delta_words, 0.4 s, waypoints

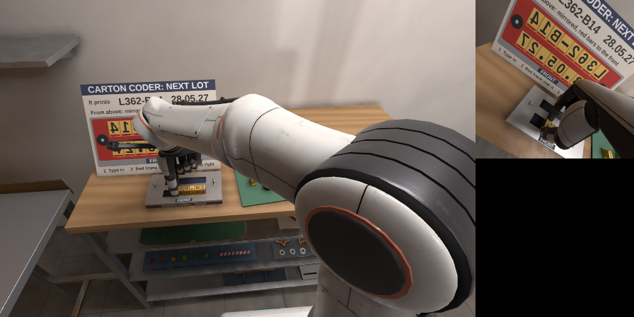R -182 544 469, 2 98 -19, -9 19 98, 10, tips 29 35 178, 30 71 175, 9 62 105, -14 57 94, -31 56 87. Base. Camera 593, 0 68 73, 100 0 0

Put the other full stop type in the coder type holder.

R right 1 down 2 near 3 tipaway 5 close 10t501514497i498489495m500499500r500500500l500500500 B500500500
